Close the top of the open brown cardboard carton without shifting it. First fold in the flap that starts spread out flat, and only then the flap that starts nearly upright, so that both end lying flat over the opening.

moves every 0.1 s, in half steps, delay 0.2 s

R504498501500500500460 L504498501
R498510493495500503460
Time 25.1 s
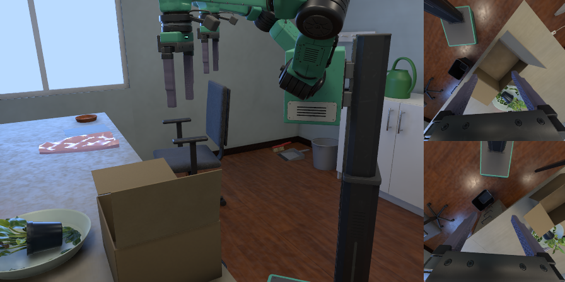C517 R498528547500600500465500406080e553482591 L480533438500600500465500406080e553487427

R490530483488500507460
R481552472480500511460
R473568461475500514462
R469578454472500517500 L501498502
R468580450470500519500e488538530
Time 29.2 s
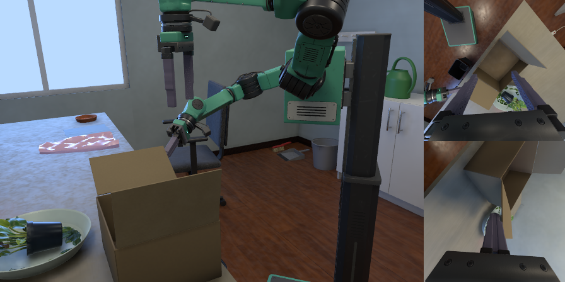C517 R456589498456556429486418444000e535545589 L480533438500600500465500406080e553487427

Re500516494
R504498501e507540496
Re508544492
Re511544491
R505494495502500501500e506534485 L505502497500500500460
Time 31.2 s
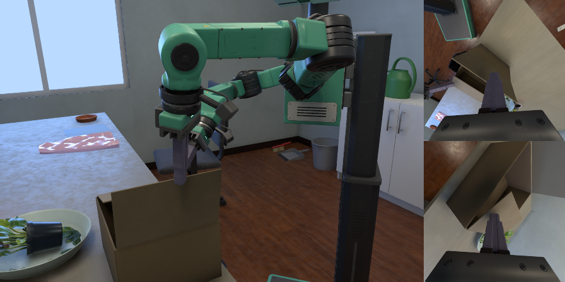C517 R472591465456569443477430432000e531542564 L481563394491597522464517408000e553504418

hold
hold
hold
hold
hold
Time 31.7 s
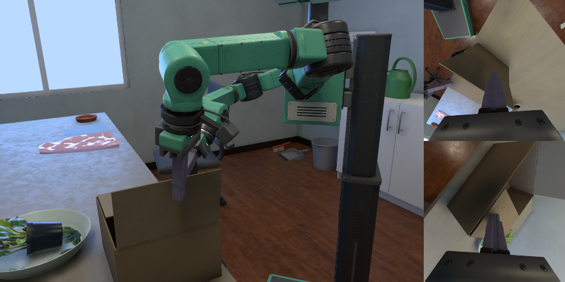C517 R473595464456569443478429433000e532544563 L480569393489597523463518409000e552506417

L503496503
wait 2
R503496503 L501498504
R505478505 L494502521501498498500
R507454510 L485506539
R515432521 L480500550500498500500
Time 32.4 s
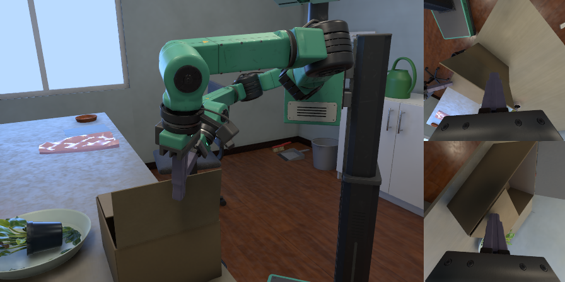C517 R473594464456569443478430433000e532544563 L480568394489597523464518409000e552506417

R526418532500500500540 L478494558499498504500
R535420545500500500540 L472500571
R540428551500500500540 L467512582499498504500
R535444545500500500540 L464532585498498506500
R526462534501500498540 L463550581498500506500
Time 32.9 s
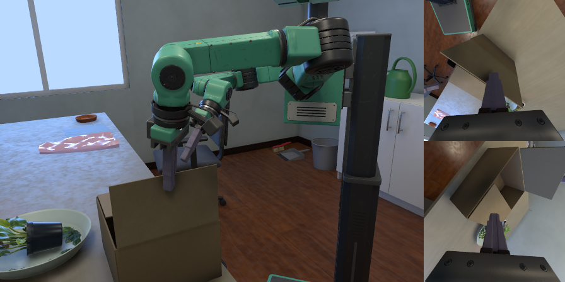C517 R477577471455569443478430433006e530535574 L474569408488597522465517408000e552505418

R514482518501498498534 L469568566498500506500
L477580552498498506500
R504498499 L486574534
L495560519499498504500
L500544508
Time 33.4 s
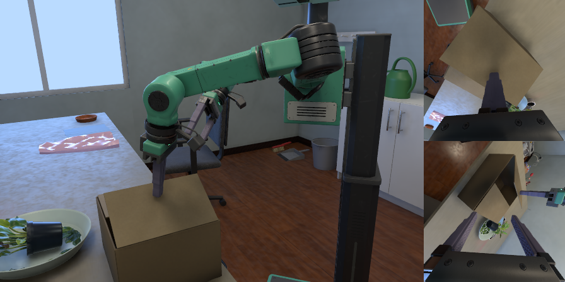C517 R482569479456569443477430432080e530531582 L464585428484597520466514407000e546507417

L503528505499500504500
L503512503
hold
hold
hold
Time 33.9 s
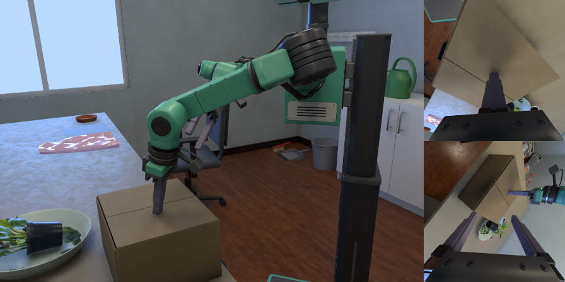C517 R483568479456569443478430432080e530531582 L463596430481596519466512407000e544509417

hold
L503478497
L505454491
L506430477
L508418463500500500540
L512420449500500500540
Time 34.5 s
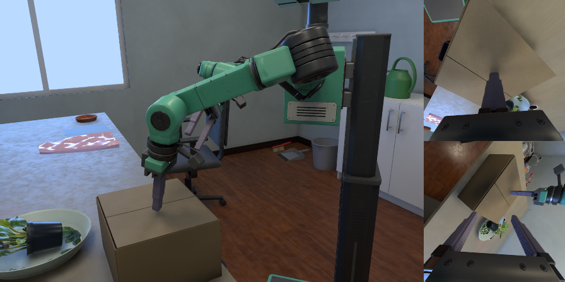C517 R483569479456569443477430432080e530531582 L463591429481596519466512407000e545508417

L512430441500500500540
L511446447500500500540
L509464461501500498540
L506480479500500500537
hold
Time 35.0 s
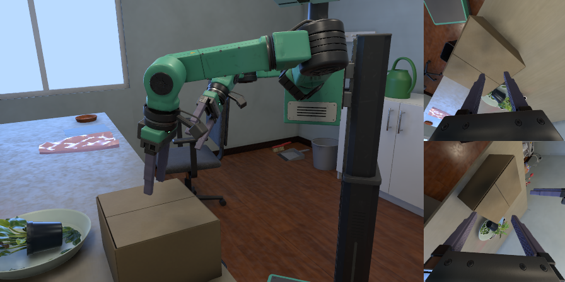C517 R483568479456569443478430432080e530531582 L465572416481596519466512407043e550505417

L501498502500500500500
hold
hold
L504498501
hold
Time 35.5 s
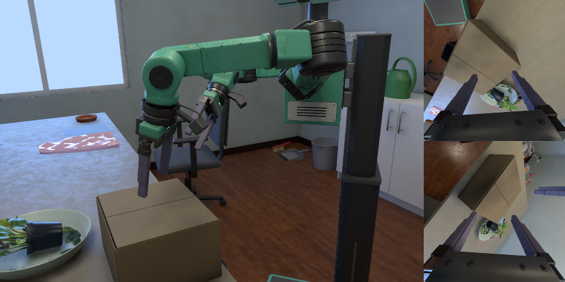C517 R483568479456569443477430432080e530531582 L466570413481596520466513407080e550506417

hold
hold
hold
L502498501
hold
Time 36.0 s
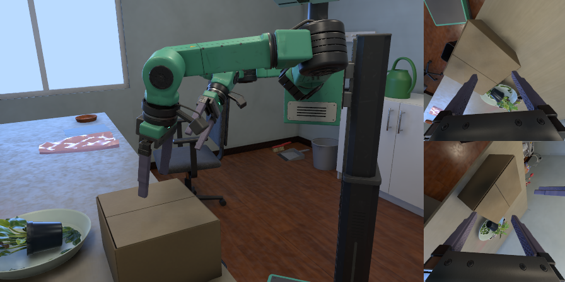C517 R483568479456569443477430432080e530531582 L466570413481596520466512407080e550506417

hold
hold
hold
hold
hold
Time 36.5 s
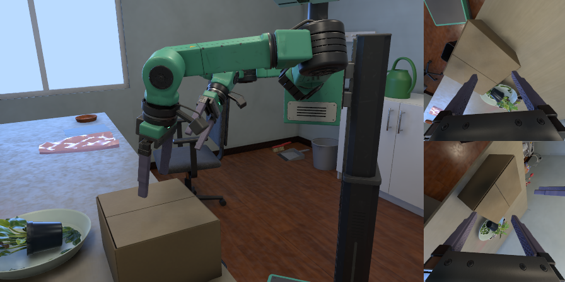C517 R483569479456569443477430432080e530531582 L466570413481596520466513407080e550506417

done
